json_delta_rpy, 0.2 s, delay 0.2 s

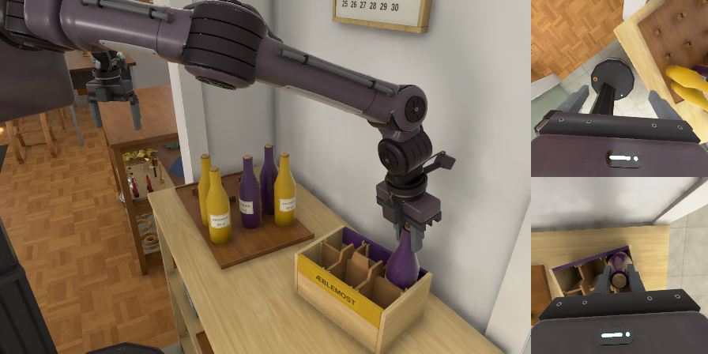R 457 -682 197, 23 -8 -97, -34 -94 0, 28. L 305 107 304, 0 0 -100, 49 -87 0, 110. Base. Camera -168 -887 660, 65 60 -47, 67 -74 -3

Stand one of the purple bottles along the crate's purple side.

{"right": {"position": {"x": -0.4, "y": 0.3, "z": -0.2}, "grip": 0.48}}
